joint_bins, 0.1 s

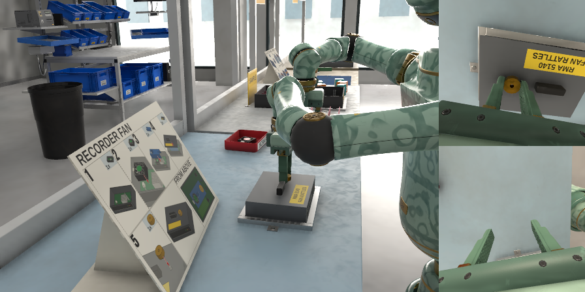R joints 121 65 -106 128 -114 106 -53, 386 -275 1004, -1 0 -100, -99 16 1, 68. L joints 90 7 -83 93 122 -118 -69, 439 -36 946, -1 -1 -100, 24 97 -1, 27. Torso joints 293. Camera 449 990 1350, 14 -94 -30, -99 -14 -3

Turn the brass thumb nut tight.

128 128 128 128 128 128 128 157 122 127 134 128 128 118 92 45 128
